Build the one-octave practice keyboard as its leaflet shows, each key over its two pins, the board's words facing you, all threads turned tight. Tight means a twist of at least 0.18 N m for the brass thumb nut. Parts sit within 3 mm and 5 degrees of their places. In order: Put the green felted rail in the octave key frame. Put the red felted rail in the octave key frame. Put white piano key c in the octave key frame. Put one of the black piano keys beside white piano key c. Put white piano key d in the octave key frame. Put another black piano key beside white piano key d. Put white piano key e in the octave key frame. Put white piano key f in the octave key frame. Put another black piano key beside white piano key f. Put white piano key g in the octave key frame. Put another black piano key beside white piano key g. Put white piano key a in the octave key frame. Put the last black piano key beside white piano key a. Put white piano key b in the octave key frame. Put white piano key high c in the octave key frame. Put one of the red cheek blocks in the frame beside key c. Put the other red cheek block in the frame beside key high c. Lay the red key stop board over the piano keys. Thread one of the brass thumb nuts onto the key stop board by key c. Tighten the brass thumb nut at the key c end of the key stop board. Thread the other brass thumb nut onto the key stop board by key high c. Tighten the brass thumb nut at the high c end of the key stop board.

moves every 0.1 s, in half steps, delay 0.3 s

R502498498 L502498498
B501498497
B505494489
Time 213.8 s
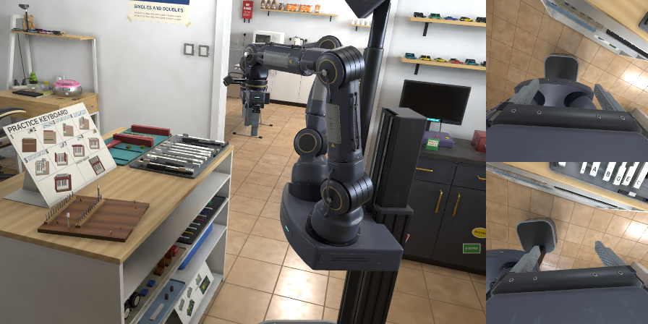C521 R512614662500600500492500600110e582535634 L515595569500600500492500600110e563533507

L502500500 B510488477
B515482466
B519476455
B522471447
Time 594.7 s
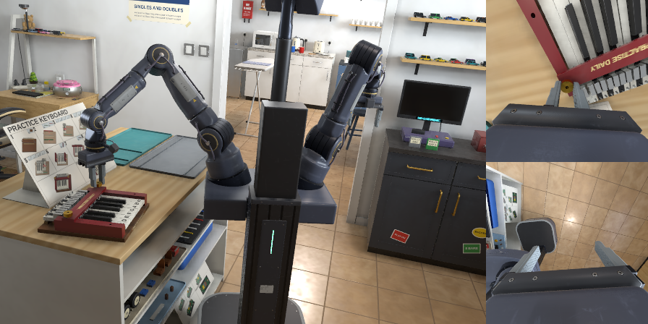C521 R639613680500600500600500505110e608535611 L386658582501600500437500422023e430553627

L500502498500592500500
L500502498500594500500
L498502498500590500500
L498502498500590500500
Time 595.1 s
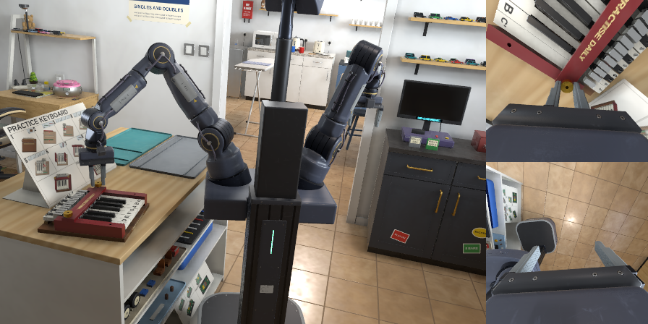C521 R639613680500600500600500505110e608535611 L386658582500600500403500476023e432551623

L498502498500592500500
L498502498500592500500
L496502499502592500500
L496502499502590500500
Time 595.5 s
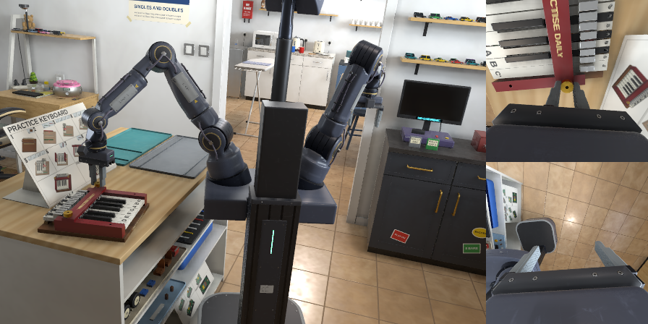C521 R639614680500600500600500505110e608535611 L387658582500600500410500543023e433550620

L496502499500592502500
L496502499500590502500
L496502501500592502500
L496502501500594502500
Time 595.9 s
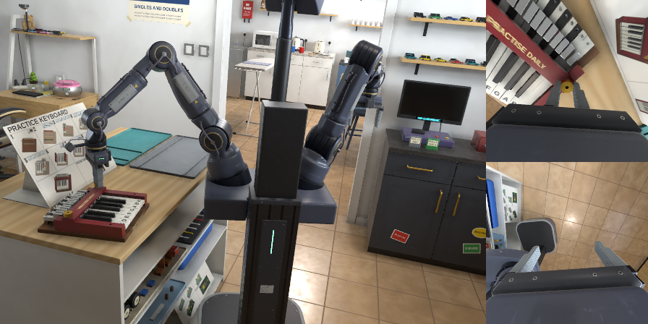C521 R639613680500600500600500505110e608535611 L387658581501600500457500590023e434549617

L496502501500592502500
L496502501500594502500
L496502501502592502500
L496502503502594502500
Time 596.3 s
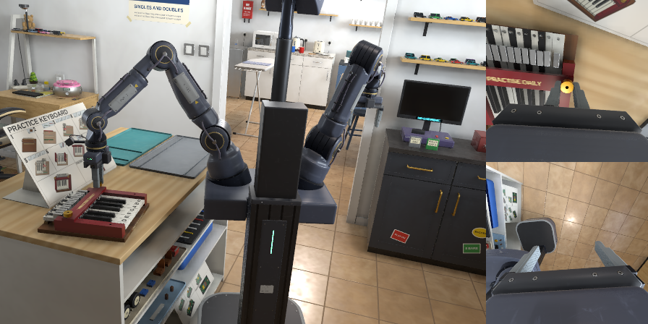C521 R639613680500600500600500505110e608535611 L387658581501600500524500597023e435548614

L496500503500592502500
L496502503500592500500
L496502503502594500500
L496502503502592502500
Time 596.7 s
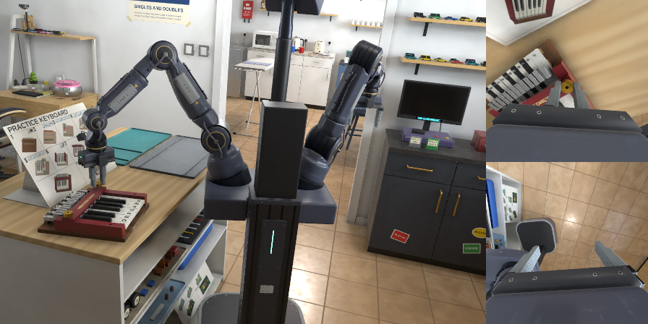C521 R639613680500600500600500505110e608535611 L387658581500600500580500560023e436548612

L496502503500592502500
L498502502500582500500
L499502504502548500500
hold
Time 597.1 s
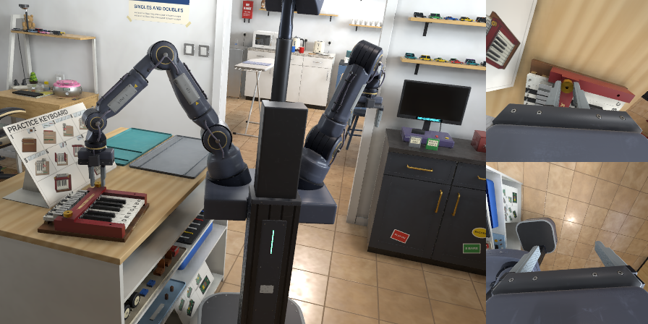C521 R639613680500600500600500505110e608535611 L386658581500600500599500487023e436547610

hold
L500500500500500500500
hold
hold
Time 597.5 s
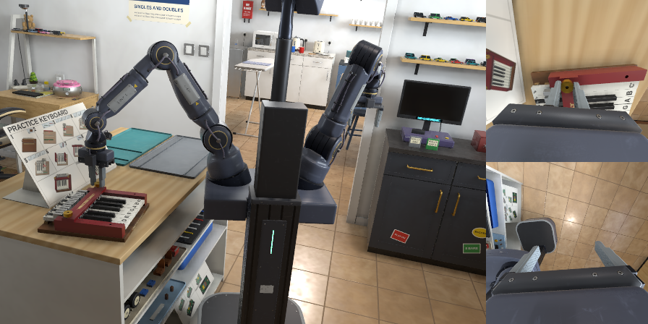C521 R639613680500600500600500505110e608535611 L386658581500600500597499474023e437547610

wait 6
L500500500500500500510
L500500500500500500509
hold
hold
L502498500500484500500
L500500502500442500500
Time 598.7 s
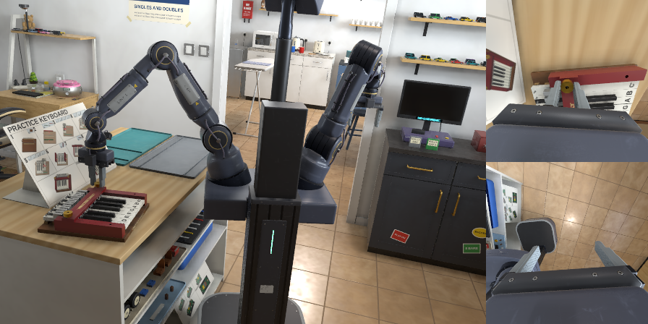C521 R639613680500600500600500505110e608535611 L386658581500600500596499474033e436547610

L500502502500410502500
L500502500500398500500
L500498500500396500500
L500498500500394500500
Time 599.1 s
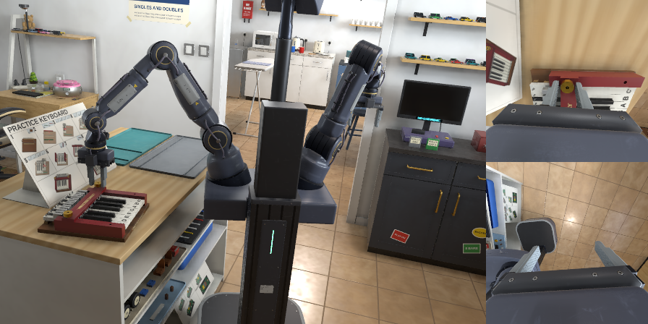C521 R639613680500600500600500505110e608535611 L386658581500600500600500503032e436547611

L502498500500396500500
L502500500500396500500
L502500500500394500500
L502498500500396500500
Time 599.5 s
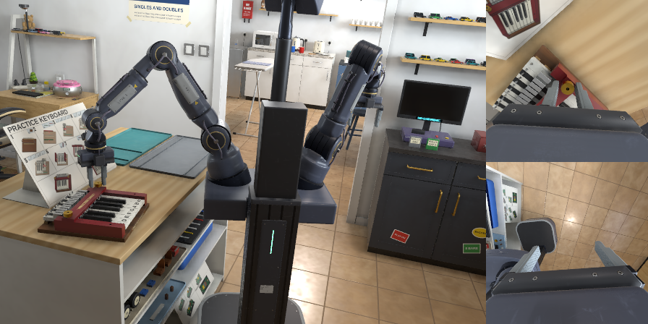C521 R638613680500600500600500505110e608535611 L386658581500600500563500578032e435548613

L502498498500396500500
L500500498500396500500
L500500500500396500500
L500498500500394500500
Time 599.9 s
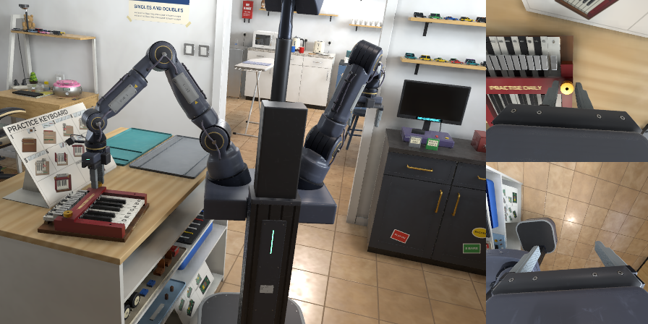C521 R638613680500600500600500505110e608535611 L386658581500600500498500600032e434549616

L502498500500396500500
L502498500500396500500
L502500500500396500500
L502500498500396500500
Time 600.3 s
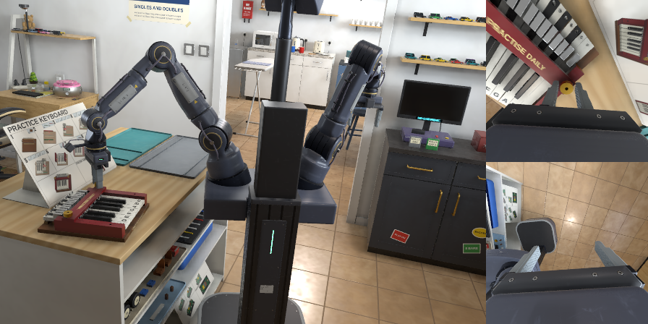C521 R638613680500600500600500505110e608535611 L386658581500600500428500569032e433550619

L500500498500394500500
L500498500500394500500
L502498500500396500500
L502498500500396500500
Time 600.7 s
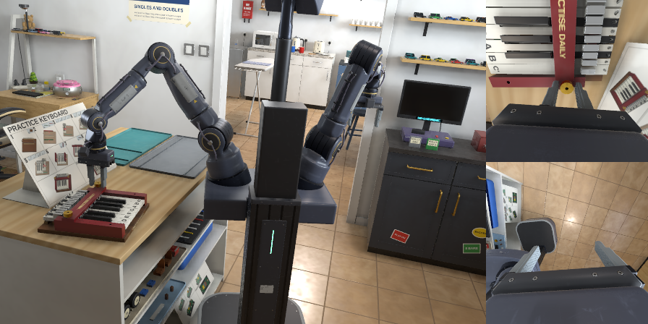C521 R638613680500600500600500505110e608535611 L386658581500600500401500489032e431552623

L502500500500396500500
L500500498500398500500
L500498498498412500500
L502498500500454500500
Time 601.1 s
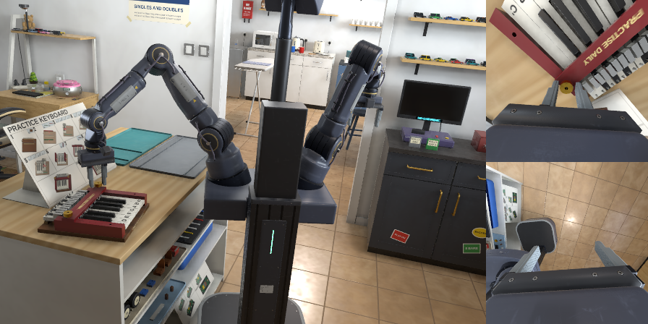C521 R638613680500600500600500505110e608535611 L386658581500600500430501428032e429554628

L502500500500484500500
hold
L500500500500500500468
hold
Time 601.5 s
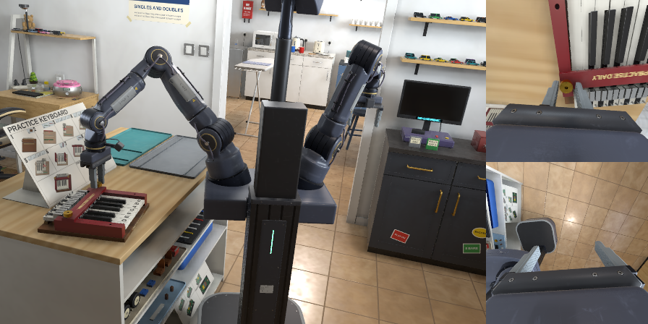C521 R638613680500600500600500505110e608535611 L386658581500600500474500403032e428556631

hold
hold
hold
hold
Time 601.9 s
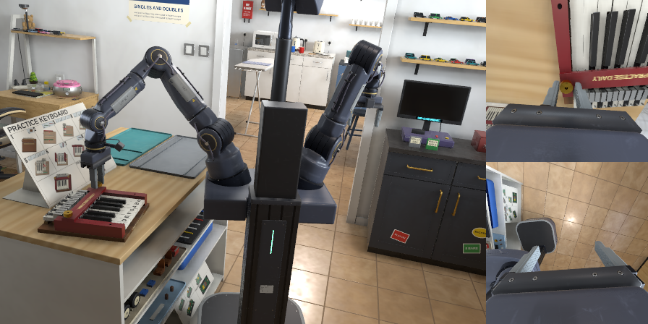C521 R639613680500600500600500505110e608535611 L386658581501600500475501403024e428556631

L501498496498518502500
L501498496500560502500
L501498496500594500500
L501498496500610500500
L501498496500614500500
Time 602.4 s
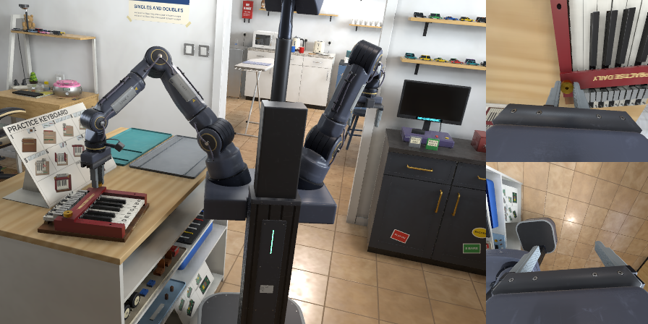C521 R638613680500600500600500505110e608535611 L386658581500600500464500407023e428555629

L499498496500614500500
L499498496500610500500
L499498496500610502500
L499498496500614502500
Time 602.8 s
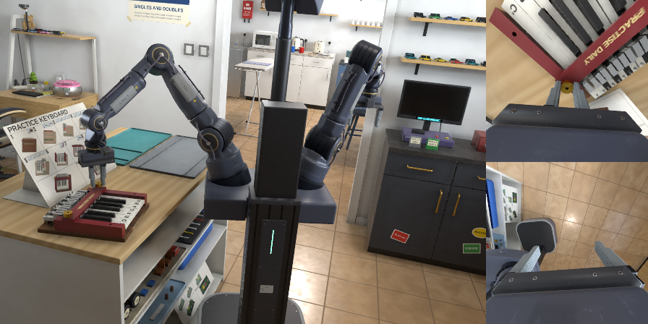C521 R639613680500600500600500505110e608535611 L386658581501600500404501471023e431552624

L499498496500612500500
L499498496500610502500
L499498496500612502500
L499498496500612500500
